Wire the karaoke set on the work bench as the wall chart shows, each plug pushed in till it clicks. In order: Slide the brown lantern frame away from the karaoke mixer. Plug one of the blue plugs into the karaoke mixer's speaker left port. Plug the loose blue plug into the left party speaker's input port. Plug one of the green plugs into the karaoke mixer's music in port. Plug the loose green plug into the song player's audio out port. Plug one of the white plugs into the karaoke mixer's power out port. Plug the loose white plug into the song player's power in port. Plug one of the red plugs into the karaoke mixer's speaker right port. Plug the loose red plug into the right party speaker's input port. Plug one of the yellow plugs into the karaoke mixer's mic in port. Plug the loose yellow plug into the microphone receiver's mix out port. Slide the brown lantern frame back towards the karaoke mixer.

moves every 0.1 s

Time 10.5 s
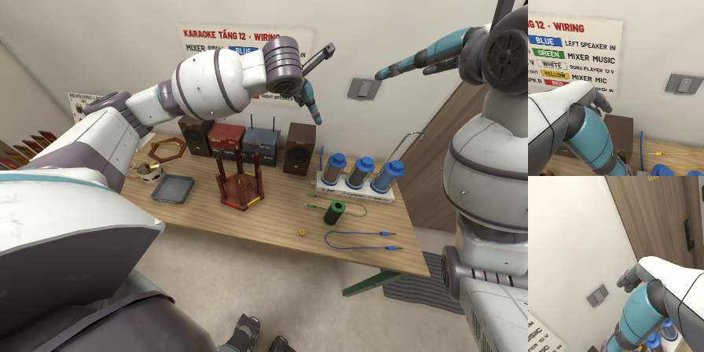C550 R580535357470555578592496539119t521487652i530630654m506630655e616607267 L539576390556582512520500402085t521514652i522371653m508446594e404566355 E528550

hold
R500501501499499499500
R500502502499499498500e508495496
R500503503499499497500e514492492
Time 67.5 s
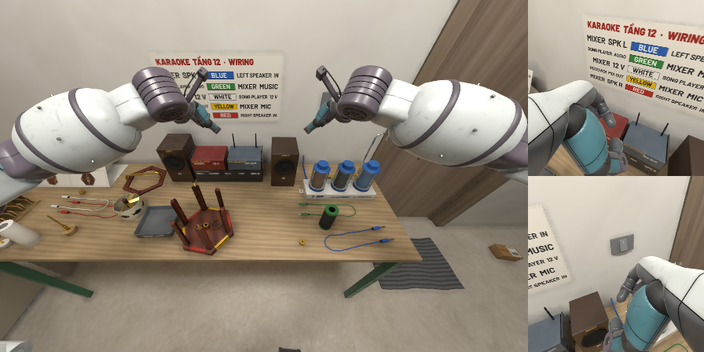C545 R542578388456582537564500577017t524531633i526583635m508555592e648558293 L455578388544582537565499424011t525464632i526421634m509446591e354567291 E500545

Rt500501500i500500499m500500501 Lt499502501i499497501m500500502
Ri500500499m500500501
Rt500500501i500503501 B498498495
Ri500501501 B491492482
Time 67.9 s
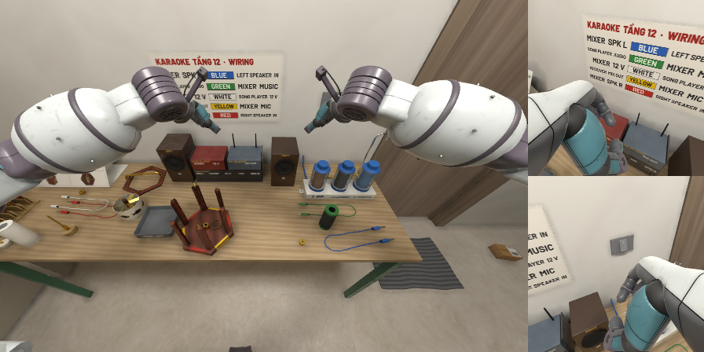C545 R542578388456582537564500577015t524533633i526582634m508555593e648558293 L455578388544582537565499424014t524466633i526418635m509446593e354567291 E500545

B482485463
B473478446
B467474436
B466473434
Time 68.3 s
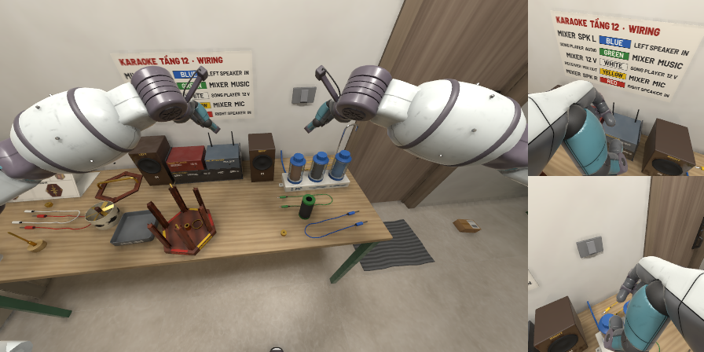C546 R542578388456582537564500577015t524533633i526582635m508555593e649557292 L455578388545582536564499423014t524466633i526417635m509446593e354567290 E500545

B470475441
L496501500500499500500 B477481455
B487490474
hold
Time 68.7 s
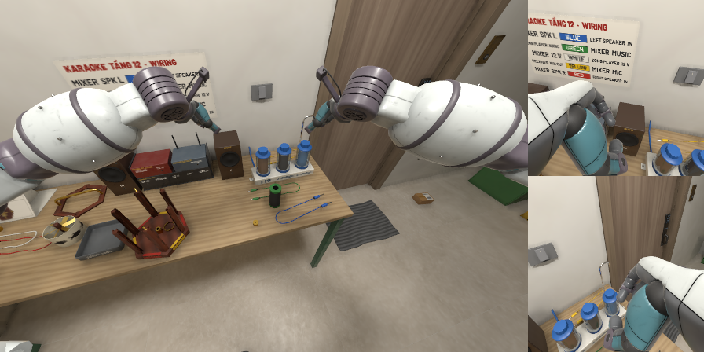C545 R542578389455581537564500577015t524534633i526582635m508555593e647558294 L455578388543582537565500424014t524466633i526418635m509446593e352567293 E500545

hold
hold
hold
hold
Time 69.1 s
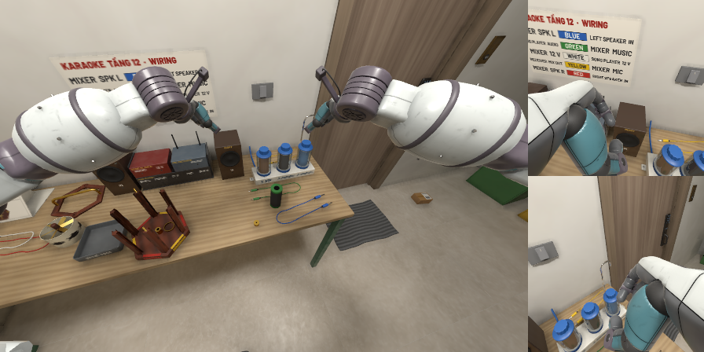C545 R542578388456582537564500577015t524534633i526582635m508555593e649558292 L455578388544582537565499424014t524466633i526417635m509446593e355567290 E500545

hold
hold
hold
hold
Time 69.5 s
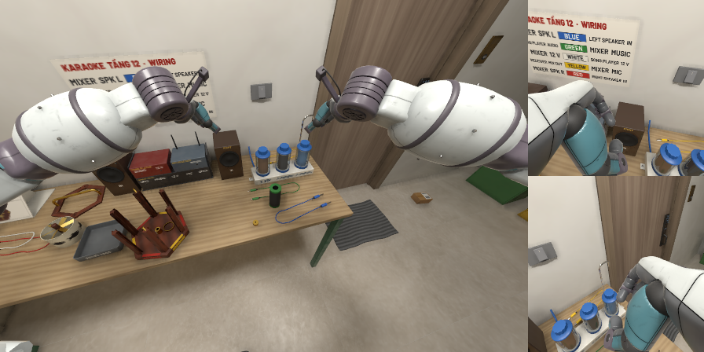C545 R542578388456582537564500577015t524534633i526582635m508555593e648558293 L455578388544582537565499424014t524466633i526417635m509446593e354567291 E500545

hold
R512497496 L510507498499501501500
R526494492 L521515496499501502500
R541491489 L534525495498502504500
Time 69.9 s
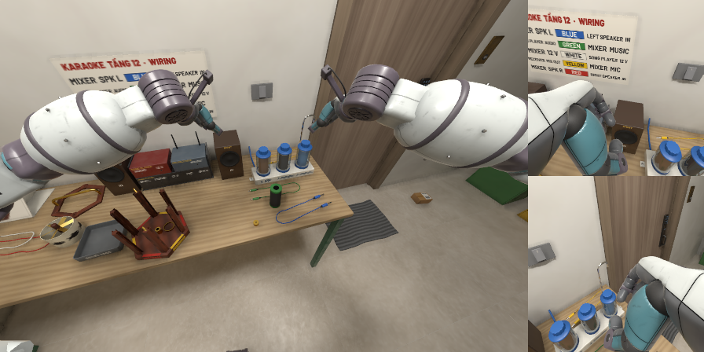C545 R547577387456582537564500577015t524534633i526582635m508555593e652557289 L459581388543583536564499423014t524466633i526417635m509446593e356569293 E500545

R549489487 L542530494497502505500
R553487486e529485451 L546535494496503506500e532515529
R551488487e526484451 L546536494496503506500e534514528
R541490489e520487459 L545535494497503506500e536515527
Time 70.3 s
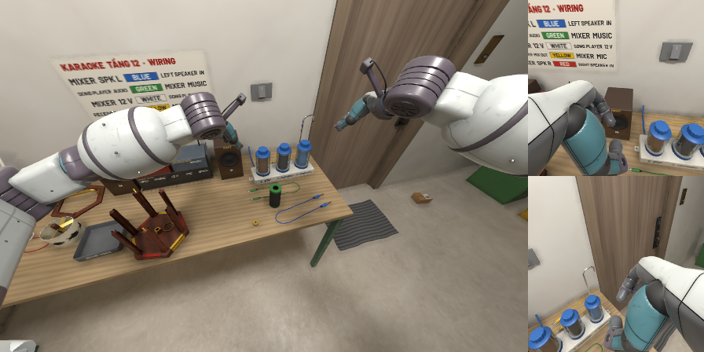C545 R566572382456582537564500577015t524534633i526582635m508555593e662552271 L475594385538587530561500421014t524466633i526417635m509446593e368575304 E500545

R529493492 L545536493497503505500e538518526
R515497496 L545536494497503505500e539518525
L546535495497503505500e541516523
R500499501 L546535495496503505500e543515521
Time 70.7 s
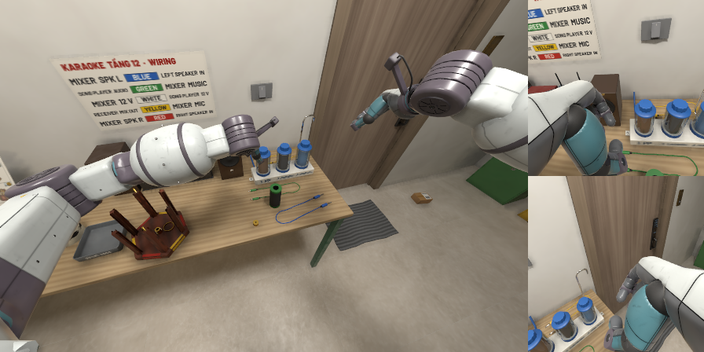C545 R574570380456582537564500577015t524534633i526582635m508555593e666550263 L493609383533591525558501419014t524466633i526417635m509446593e383582314 E500545

L546536494496503506500e544516519
L546536493497503506500e545517518
L546535492497502505500e545516516
L546535493497502505500e545514514
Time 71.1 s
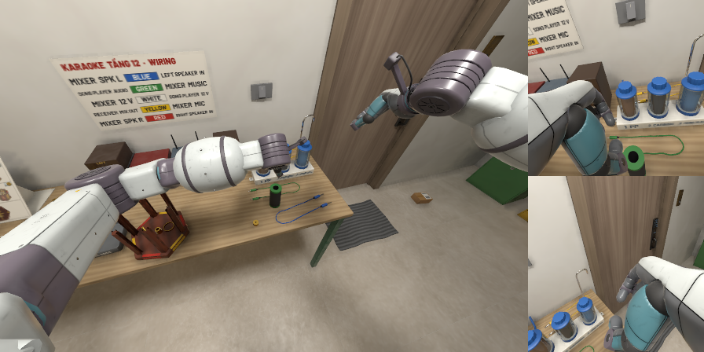C545 R574570380456582537564500577015t524534633i526582635m508555593e666550263 L512623380527595519555501417014t524466633i526417635m509446593e401588321 E500545

R500500500 L546535494497503505500e546514511
L546535494497503505500e547514509
L545536493497503505500e547514507
L545536493497503505500e548513506
